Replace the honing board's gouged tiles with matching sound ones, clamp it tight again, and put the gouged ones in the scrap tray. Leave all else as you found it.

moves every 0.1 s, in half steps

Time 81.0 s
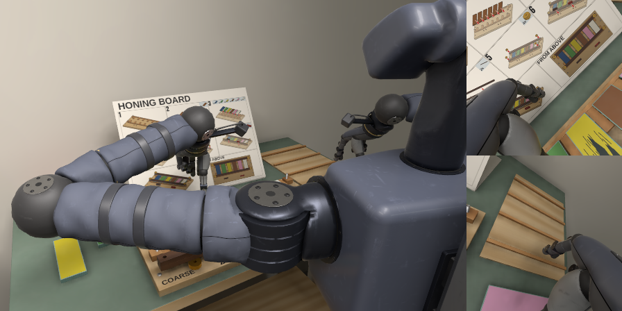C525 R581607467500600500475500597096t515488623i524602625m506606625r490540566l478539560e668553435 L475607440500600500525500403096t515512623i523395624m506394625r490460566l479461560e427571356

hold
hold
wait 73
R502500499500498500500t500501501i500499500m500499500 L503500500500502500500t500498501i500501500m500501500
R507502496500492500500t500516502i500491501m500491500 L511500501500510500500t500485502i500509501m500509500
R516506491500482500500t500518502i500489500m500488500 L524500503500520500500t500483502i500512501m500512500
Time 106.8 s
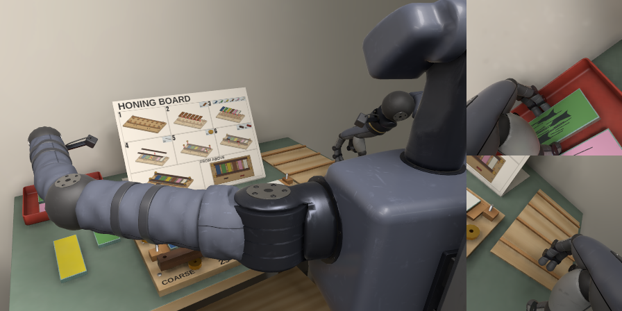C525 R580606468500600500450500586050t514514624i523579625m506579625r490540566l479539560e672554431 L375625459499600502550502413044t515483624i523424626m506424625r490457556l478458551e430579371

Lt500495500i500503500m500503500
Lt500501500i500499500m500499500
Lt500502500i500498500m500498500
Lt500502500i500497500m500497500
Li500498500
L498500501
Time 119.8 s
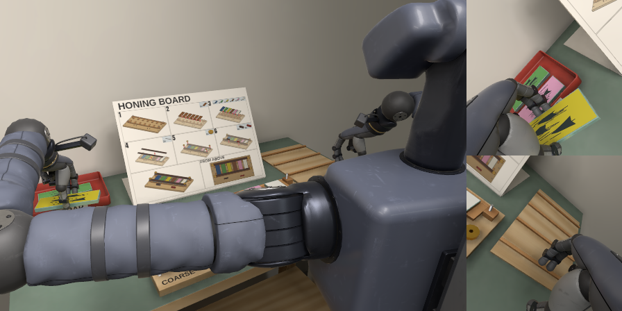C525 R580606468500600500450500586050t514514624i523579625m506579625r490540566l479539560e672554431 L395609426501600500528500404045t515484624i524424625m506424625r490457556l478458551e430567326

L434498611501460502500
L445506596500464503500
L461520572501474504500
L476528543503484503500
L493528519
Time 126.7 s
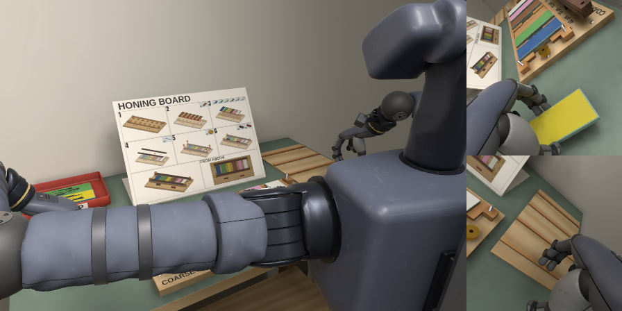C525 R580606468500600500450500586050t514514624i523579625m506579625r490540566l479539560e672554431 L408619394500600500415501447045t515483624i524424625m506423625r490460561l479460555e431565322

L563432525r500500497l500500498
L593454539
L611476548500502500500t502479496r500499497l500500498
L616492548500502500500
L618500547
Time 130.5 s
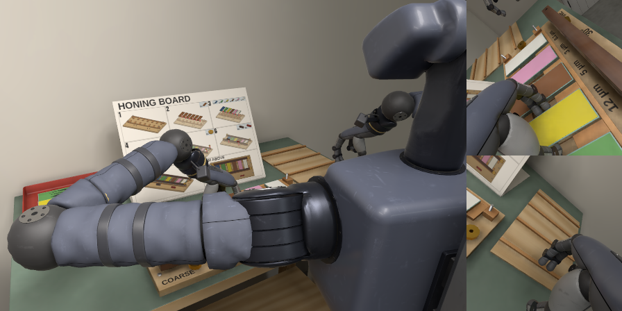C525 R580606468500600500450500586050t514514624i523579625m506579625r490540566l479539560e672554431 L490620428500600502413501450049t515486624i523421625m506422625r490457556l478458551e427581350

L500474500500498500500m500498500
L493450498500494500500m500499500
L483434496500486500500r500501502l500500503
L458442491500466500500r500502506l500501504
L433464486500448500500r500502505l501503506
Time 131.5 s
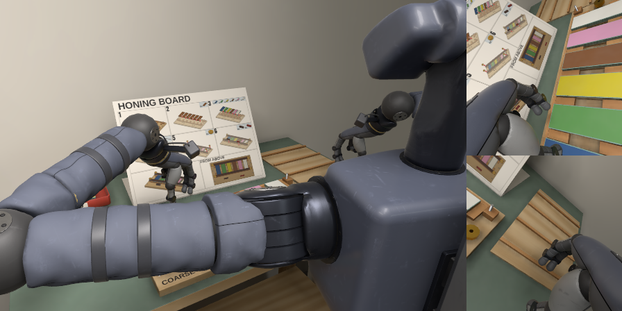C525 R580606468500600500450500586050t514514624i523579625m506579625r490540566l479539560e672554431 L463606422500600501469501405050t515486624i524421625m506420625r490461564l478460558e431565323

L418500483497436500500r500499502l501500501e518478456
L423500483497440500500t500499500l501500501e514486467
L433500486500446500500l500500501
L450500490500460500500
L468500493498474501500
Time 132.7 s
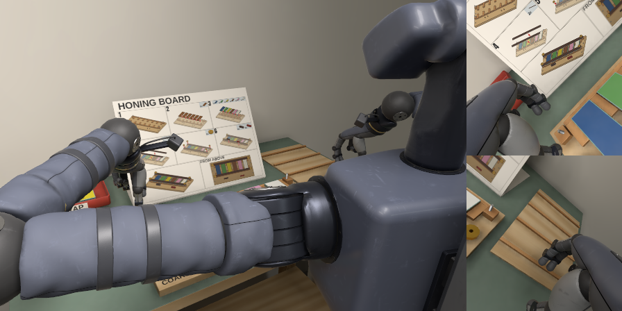C525 R580606468500600500450500586050t514514624i523579625m506579625r490540566l479539560e672554431 L442606417500600500526500403050t515486624i524421625m506420625r490460566l478461560e435560314

B480500522
L499498493 B465499536
R498492488 B453498546
L499496490 B447498552
R500498497 B448498552
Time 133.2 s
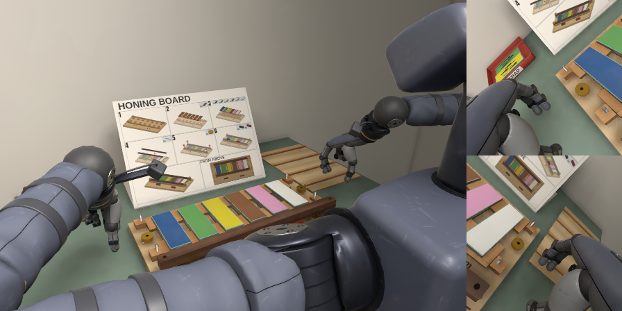C525 R566605449500600500437500578050t514514624i523579625m506579625r490540566l479539560e663553427 L437606378500600500540500408050t515486624i524421625m506420625r490460566l478461560e446560276

B455498547
L501500504 B467499536
R500504506 B482500518
R501504507 L499502508
hold
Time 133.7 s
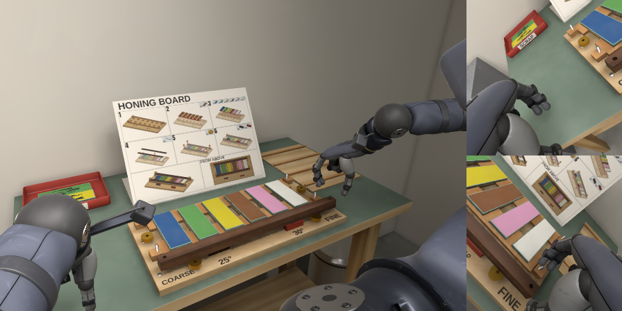C525 R559605434500600500430500571050t515514624i523579625m506579625r490540566l479539560e658553422 L438606350500600501549500413050t515486624i524421625m506420625r490460566l478461560e458560249

hold
hold
L502498496
hold
hold
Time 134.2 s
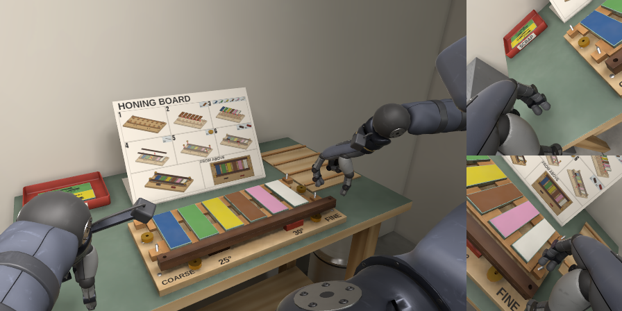C525 R559606434500600500429500571050t515514624i523579625m506579625r490540566l479539560e657553423 L438606350500600500549500413050t515486624i524421625m506420625r490460566l478461560e458560249

hold
hold
hold
Lt500501500i500498500
Lt500507501i499491501m500495501r500500504l501501501
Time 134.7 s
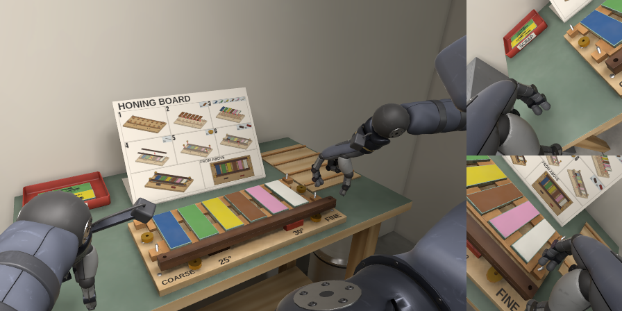C525 R559606434500600500429500571050t515514624i523579625m506579625r490540566l479539560e657553423 L438606350500600500549500413050t515486624i524421625m506420625r490460566l478461560e458560249

Lt500517501i498481501m499486501r499497529l502503515
Lt500523499i498480500m498478501r497470552l498488540
Lt500520497i498483497m498479499r496443550l493455546
Lt500511498r498442527l492437528
Lt500505499r500460505l495450505
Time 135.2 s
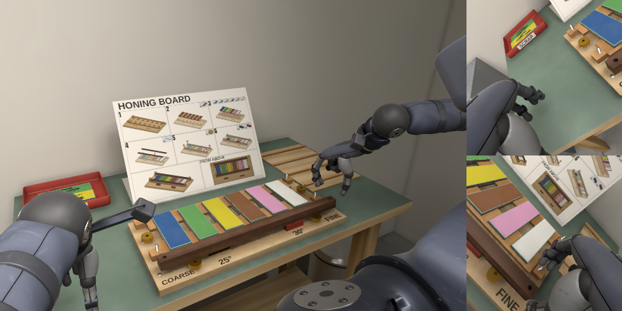C525 R559606435500600500429500571050t515514624i523579625m506579625r490540566l479539560e657553423 L438606350500600500549500413096t515511623i521398625m504396626r487412624l473423610e458560249

Lr501481498l499475494
Ll500490495
Rt500499500i500502501m500501500 Lr500497499
Rt500493501i500509502m500505501r500500504l500499502 Ll500497498
Rt500484500i499514501m499514501r499503529l502496514
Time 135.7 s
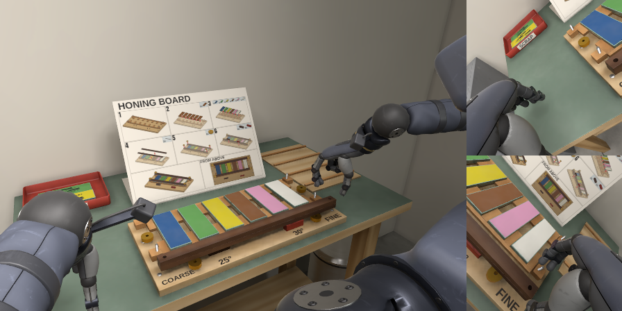C525 R559606435500600500429500571054t514513625i523583626m506581625r490540567l479539560e657553423 L438606351500600500549500413096t515512623i521399626m504394625r487393622l472398604e458560249

Rt501478499i498521499m499522501r496531552l498512540
Rt501480498i498515498m498521499r496558550l494545546
Ri498511498m499514499r499558527l491566527
Rr501534505
Rr501517498l499526493
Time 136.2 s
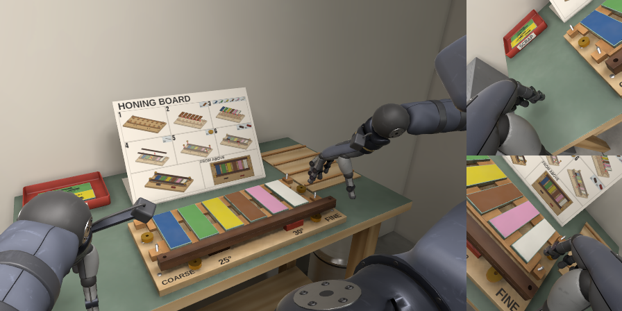C525 R559606435500600500429500571096t515488623i521602625m504606626r487598623l472595606e657553423 L438606351500600500549500413096t515512623i521399626m504394625r487393622l473399604e458560249

Rt500503501i500501500m500500499r500506498l501502499 Lt500499500i500498499m500501500r500501500l499499500
R500502500500502500500t500513501i500492500m500491499r500494499l501492504 L506500508t500491501i500506500m500510500r500509500l500509504
R500502500500506500500t500516501i500489500m500488499r500490499l500494504 L518502521t500487501i500509499m500512500r500512500l500510505
R499506498500510500500i500488500m500487500r500489500l500489504 L535506539t500485501i500508499m500512500r500512500l500508504
R499508498500514500500t500511500i500489500m500487501r500488500l500490502 L549508555t500487500i500508499m500512500r500512500l500508502
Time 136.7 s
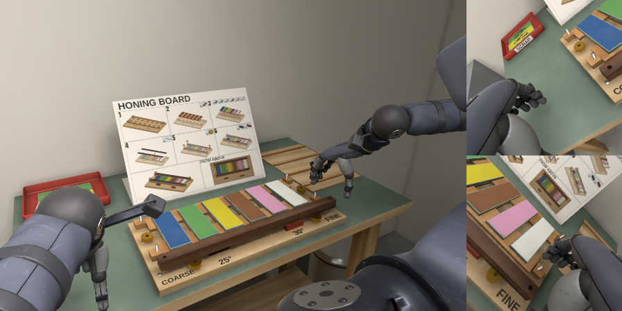C525 R558606434500600500432500574076t515503624i521592625m504595625r488594621l472592608e656553423 L442606355500600500549500413078t515500624i521408625m504406625r487405622l472407608e454562253

R500510497500518500500t500513500i500487500m500487501r500488500l500487501 L561510569t500487500i500512500m500512500r500512500l500512501
R500510497500522500500t500514500i500488500m500488500r500488500 L568510578t500487500i500513500m500512500r500512500l500513500
R499512498502520499500t500511500i500488500m500488500r500488500 L567508577t500488500i500512500m500512500r500512500l500512500
R499510498502516499500t500505500i500497500r500493500l500499499 L561508569t500490500i500510500m500512500r500512500l500505500
R502506499500514500500t500503500i500497500m500498500r500494500l500497500 L548506554t500499500i500502500m500501500r500506500
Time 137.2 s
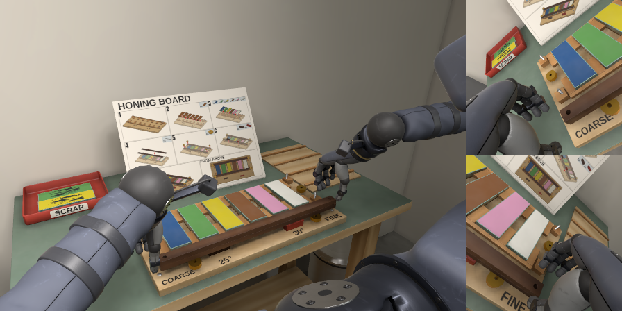C525 R558609434500600501446499584042t515519624i520575625m504576626r488576622l473579609e652553425 L459609374501600500550500413042t515482624i521425625m504424625r487423622l472424609e441579279

R502504499500510500500t500501500i501496500m500497500r500496500l500496500 L532504535501500502500t501492499i500505500m500501500r500505500l500502500
R502502499t500503500m500496500l500496500 L518502519t500501500i501500500m499500500
R500502497499502498500t500506499m500497499 Lt500494499i500505499m500505499
Rt501514497i500494499m500495499 Lt499500500i500501500m500504500
R500500500500500500500t500503500i500498500m500499500 L500500500t500495500i500503500m500501500
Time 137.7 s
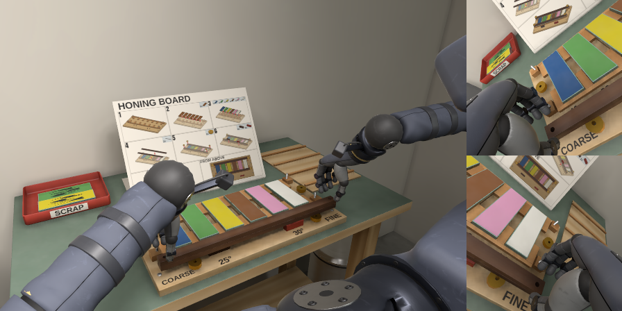C525 R558610434501600500450500587031t516525624i521571625m504572625r488572622l473574609e651553425 L464610379500600500550500413033t515477624i521429625m504428625r487428622l472426609e440583288

Rt499497501i500501500 Lt500502501i500499501
R500506500 L501508502t500496500i500502500m500501500
R498516501 L501518502t500502500i500499500m500501500
R498522501 L500524503499498498500
R500522503 L500524500
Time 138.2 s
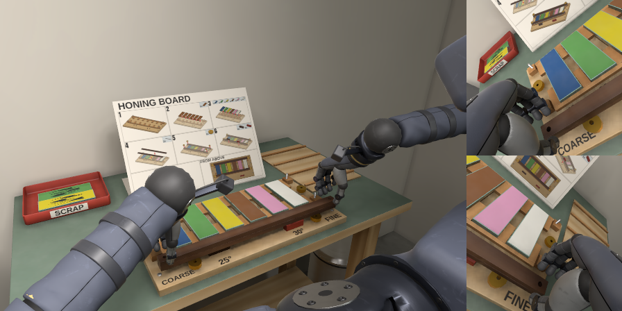C525 R558613434501600500450500587034t515523625i521572625m504571625r488572622l473574609e650554426 L464613380500600500550500413032t515476624i521429625m504428625r487428622l472426609e440584288

R500516500 L500516500500500500500
hold
L502502499
hold
L500500500
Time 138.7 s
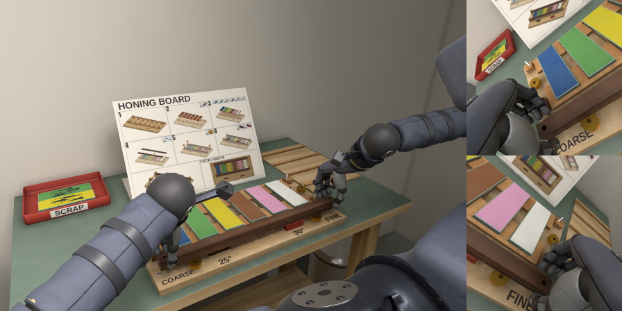C525 R558615434500600500450500587034t515523625i521572625m504571625r488572622l473574609e650555426 L464615380500600500550500413034t515478624i521429625m504428625r487428622l472426609e440584288

hold
Rt500505500i500495500m500495500r500495500l500495500 Lt500496500i500505500m500505500r500505500l500505500
hold
Rt500505500i500495500m500495500r500495500l500495500 Lt500496500i500505500m500505500r500505500l500505500
Rt500505500i500495500m500495500r500495500l500495500 Lt500496500i500505500m500505500r500505500l501505500
Rt500505500i500495500m500495500r500495500l500495500 Li500505500m500505500r500505500l500505500
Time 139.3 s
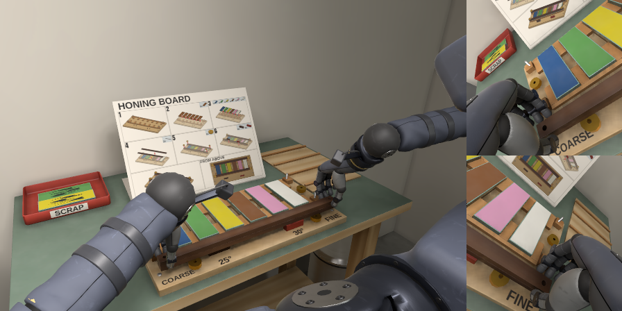C525 R558615434500600500450500587022t515528625i521566625m504566625r488566622l472568609e650555426 L464615380500600500550500413024t515473624i521435625m504434625r487434622l472432609e440584288

Ri500495500m500495500r500495500l500495500 Lt500497500i500505500m500505500r500505500l500505500
Rt500501500i500499500m500499500r500494500l500494500 Lt500499500i500505500m500505500r500505500l500505500
Rt501508498i499497499m500499499l500496500 Lt500497499i500502499m500500499r500505500l500505500
Rt501515495i499494498m500497498 Lt501490497i500504498m500501499
Rt502518494i499492497m500495498 Lt501483495i500506497m500502498
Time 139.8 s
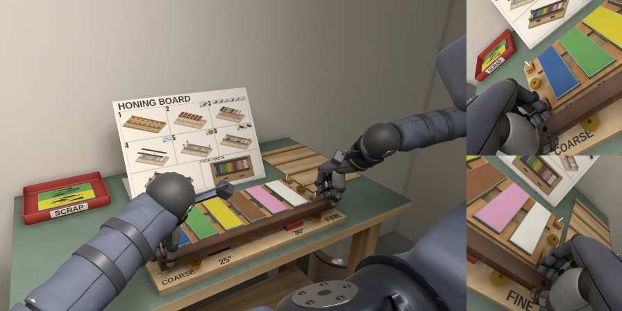C525 R558615434500600500450500587018t515531624i521564626m504564626r488558622l472561609e650555426 L464615380500600500550500413019t515472624i521438625m504437625r487442622l472440609e440584288

R500498500i500491497 L500496500t501483495i500508497m500504498
R500484500i500489497m500493498r500499500l500499500e503490497 L500482500t501485496i499509497m500505498
R498470507e503480495 L497472505
R485472528e493484498 L483474527e499498530
R472484550t501516495e481494505 L472482550e496506545
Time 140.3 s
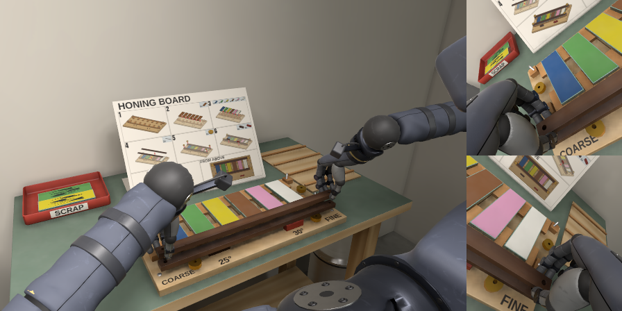C525 R558611435500600501450500587017t515532624i521563626m504564626r488557622l472560609e650553426 L463611381500600500550500413017t515469624i521437625m504437625r487443622l472441609e440584291

R463494565498500501500e474498509 L462492566
R460498570 L458498572
R460500570 L458500572
R460498570 L460500570
R458500572 L460500570
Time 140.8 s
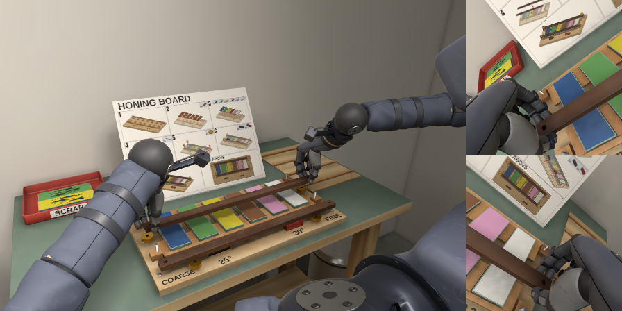C525 R547609453500600499450500587017t515532624i521563626m504564626r488557622l472560609e640554429 L453610399501600499550499413017t515469624i521437625m504437625r487443622l472441609e440588307

R458500572e454506510 L458498572
R461500569e454502507 L460500570
R465502561 L463502562
R477512541 L477512541
R488518520 L490518519
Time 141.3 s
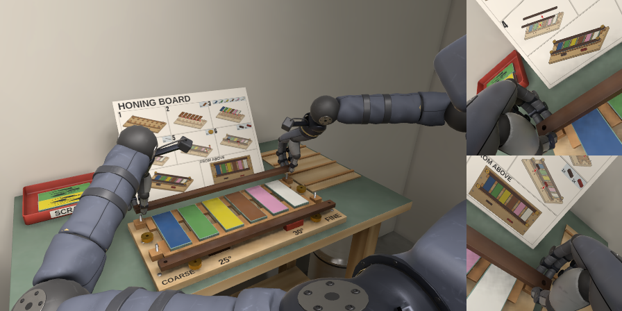C525 R537611472500600499450501587017t515532624i521563626m504564626r488557622l472560609e628556431 L442611418501600499550499413017t515469624i521437625m504437625r487443622l472441609e443589321

R498512507 L497514505
hold
hold
hold
R500500500
R500502500 L502502499
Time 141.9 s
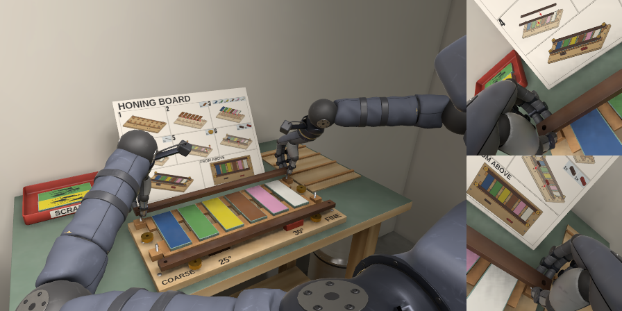C525 R536612472500600500450500587017t515532624i521563626m504564626r488557622l472560609e628557431 L442613418500600500550500413017t515469624i521437625m504437625r487443622l472441609e443590321

R500506497 L500506497
R500508497 L500508497
R500510500 L500510500
R500514500 L500514500
R500518500 L500518500
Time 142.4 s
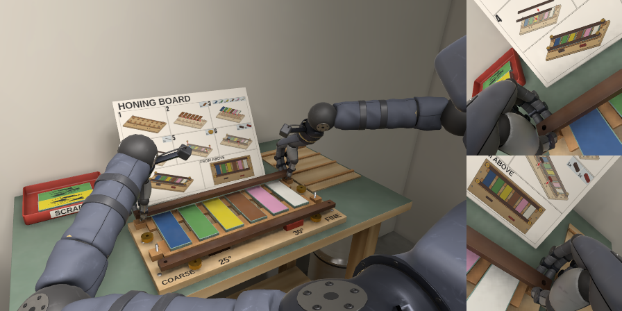C525 R536615472500600500450500587017t515532624i521563626m504564626r488557622l472560609e627558432 L442615418500600500550500413017t515469624i521437625m504437625r487443622l472441609e443591321

R502518499 L500518500
R502516499 L502516499
hold
R500502500 L500502500
hold
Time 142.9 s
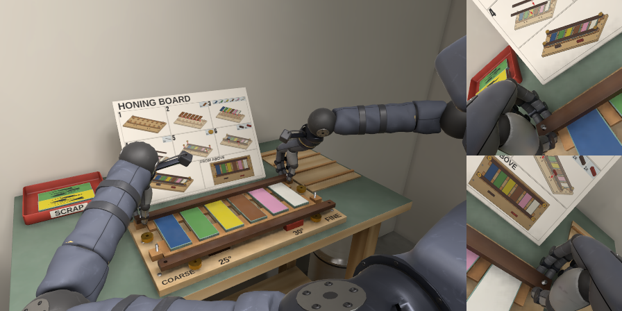C525 R536618472499600500450500587017t515531624i521563626m504564626r488557622l472560609e627559432 L442618418500600500550500413017t515469624i521437625m504437625r487443622l472441609e443593320

hold
Rt500512497i499492498m500495498 Lt501490497i500507498
Rt500504499i500497499m500498499 Lt500496499i500502499m500502499
Rt500499500i500501500m500501500r500501500l500501500 Lt500501500i500499500m500499500r500499500l500499500
Rt500498500i500502500m500503500r500503500l500503500 Lt500502500i500498500m500497500r500497500l500497500
Rt500497500i500504500m500504500r500504500l500504500 Lt500503500i500496500m500496500r500496500l500496500
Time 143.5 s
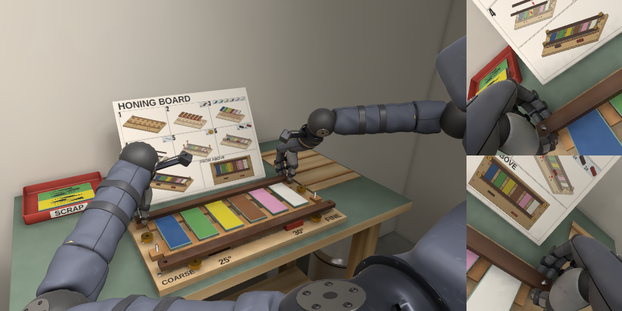C525 R536618472500600500450500587020t515529624i521565626m504565626r488558622l472561609e627560432 L442618418500600500550500413020t515471624i521436625m504436625r487442622l472440609e443593320

Rt500496500i500504500m500504500r500505500l500505500 Lt500504500i500496500m500495500r500495500l500495500
Rt500494500i500506500m500506500r500511500l500510500 Lt500505500i500494500m500495500r500489500l500490500
Rm500504500r500511500l500510500 Lm500496500r500489500l500490500
Rr500508500 Lr500492500l500492500
hold
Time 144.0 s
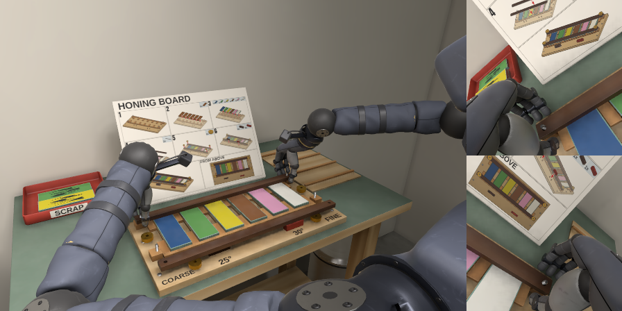C525 R536618472500600500450500587033t515523624i521571626m504571626r488572622l472573609e627560432 L442619418500600500550500413033t515477624i521429625m504429625r487428622l472427609e443593320

hold
hold
R500496500 L500496500
R500484500 L500484500
R503470497 L503470497
R510460484e513474494 L510458484
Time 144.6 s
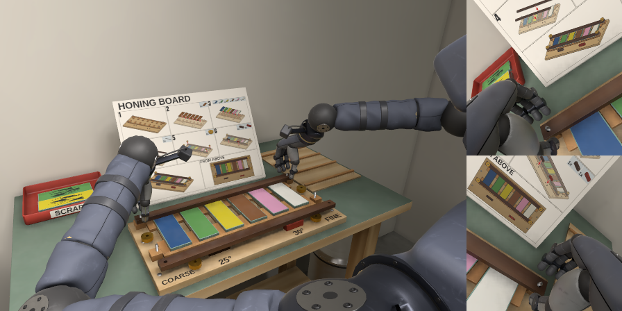C525 R537614472500600500450500587034t515523624i521571626m504572626r488572622l472574609e628558432 L442614418500600500550500413033t515477624i521429625m504429625r487428622l472426609e443592320

R522458464 L520454465
R537470435 L535468436e486482449
R550488413 L549488412
R558498404 L557498403
R558500404e557490484 L557502403l501500500
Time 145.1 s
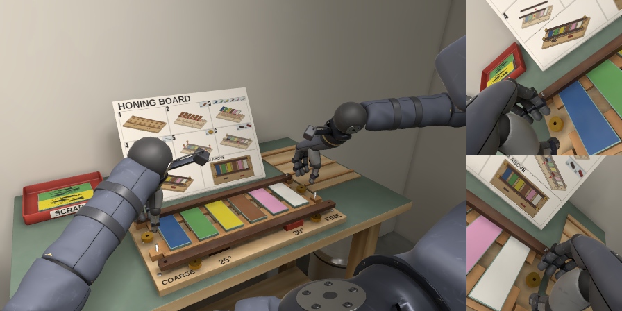C525 R548609452499600500450499587034t515523624i521571626m504572626r488572622l472574609e641554429 L454609398500600501550501413033t515477624i521429625m504429625r487428622l472426609e440588306

R553502408e548488483 L553502408
R547502416 L547502416
R537504435 L537504435
R525510458 L525510455
R512518480 L513518478
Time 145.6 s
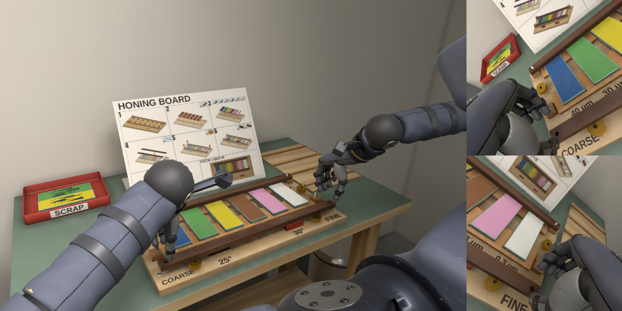C525 R558610434499600500450499587034t515523624i521571626m504572626r488572622l472574609e651553425 L464610380500600500550500413033t515477624i521429625m504429625r487428622l473426609e440583289

R505524493 L505522493
R499516498 L500516500
hold
R500500500
hold
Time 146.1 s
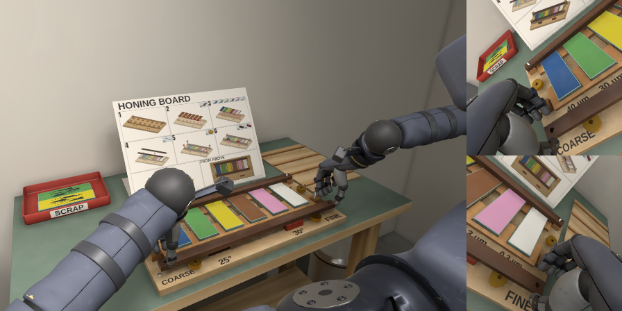C525 R558613434500600500450500587034t515523624i521571626m504572626r488572622l472574609e651554426 L464613380500600500550500413033t515477624i521429625m504429625r487428622l473426609e440584288

L500502500
R501510502 L501510502
R500520503502498499500 L501520502
R500524503 L500522500
R498520501 L502520499
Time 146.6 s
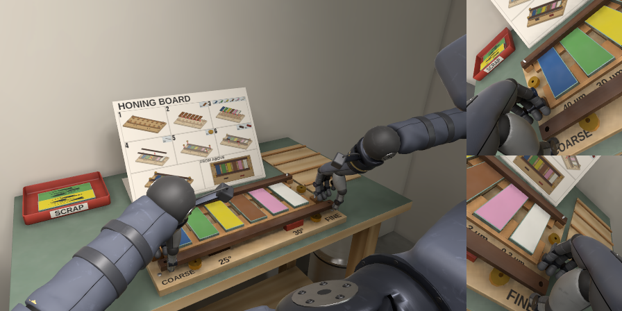C525 R558617434500600500449500586034t515523624i521571626m504572626r488572622l472574609e651556426 L464617380500600500550500413033t515477624i521429625m504429625r487428622l473426609e440584287

R500512500 L502512499
hold
R502500499
hold
Rt500506500i500494500m500495500r500496500l501496500 Lt500497500i500503500m500503500r500505500l500504500
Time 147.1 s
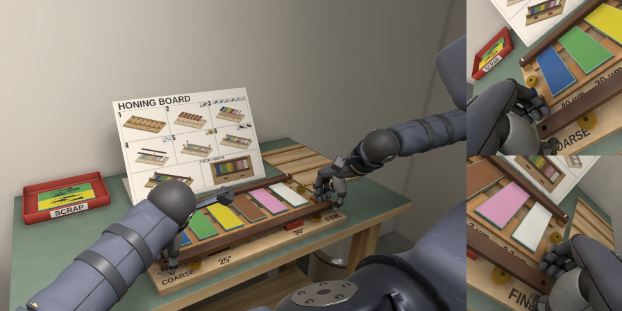C525 R559618434500600501449500586033t515523624i521571626m504571626r488572622l472573609e651557427 L464618380500600500550500413033t515477624i521429625m504429625r487428622l473426609e440585287

Rm500494500r500495500l501495500 Lm500504500
Rt500506500i500494500r500495500 Li500504500m500504500r500505500l500504500
Rt500505500i500493500m500494500r500495500l500495500 Lt500497500i500504500m500504500r500506500l500505500
Rt500504500i500494500m500494500r500495500l500495500 Lm500504500r500506500l500505500
Rt500502500i500498500m500494500r500495500l500495500 Li500504500m500504500r500506500l500505500
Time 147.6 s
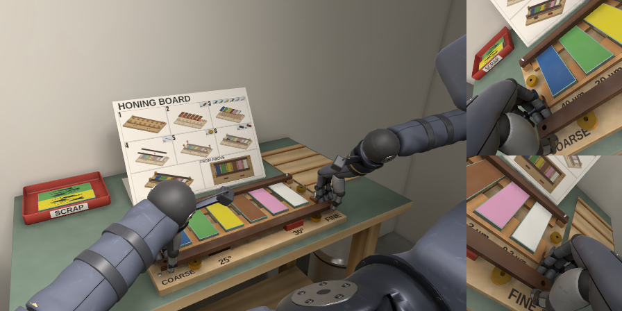C525 R559618434500600501449500586019t515529625i521563626m504563626r488564622l473566609e651557427 L464618380500600500550500413023t515473624i521435625m504435625r487437622l473433609e440585287

Rt500504499i500496499m500499499r500492500l500492500 Lt500497500i500504500m500504500r500506500l500505500
Rt501512497i499494498m500499499 Lm500504500r500506500l500505500
Rt502518495i499490497m500497498 Lt500502500i500504500m500505500r500506500l500505500
Rt502519494m500495498 Lt500497500i500501500m501500500r500500499l500502500
Ri499488496m500493497r500498500l500499500 Lt501490498i500503499m501501499r500498500
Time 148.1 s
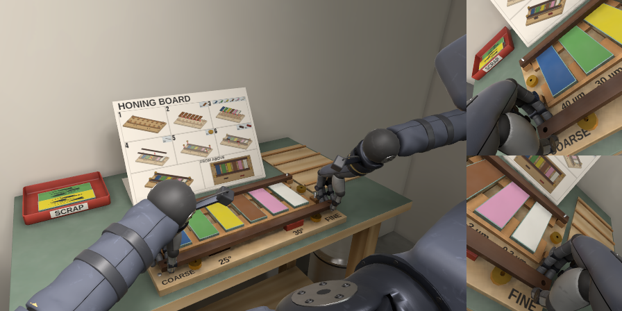C525 R559618434500600501449500586017t515531624i521563626m504563626r488557622l473558609e651557427 L464618380500600500550500413020t515473624i521438625m504438625r487444621l472440609e440585287

Rt502518494l500499500 L500500500t502482495i500505498m500501498
R500498500 L500498500i500507497m500504498
R500486500 L500486500t501484496i500510497m500507498r500502500l500502500
R498472504e500480494 L498472504t501486496
R492462515 L492460515
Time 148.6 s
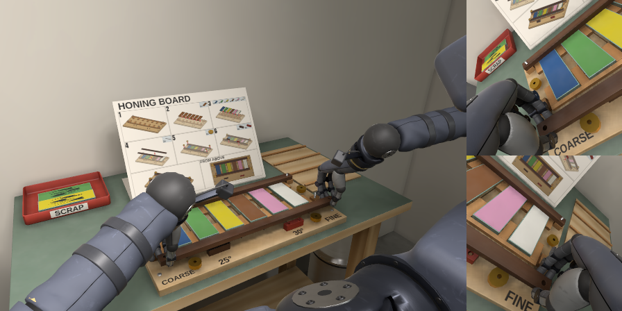C525 R558614435500600500449500586017t515531624i520563626m504563626r488555622l472557609e651555426 L464614380500600500550500413017t515470624i521438625m504438626r487444622l472442609e440584288

R482460528 L483460530
R473474546 L472474547
R470494554498502501500 L468494555e499508548
R478510539 L477512541
R490518516 L487520519501500502500
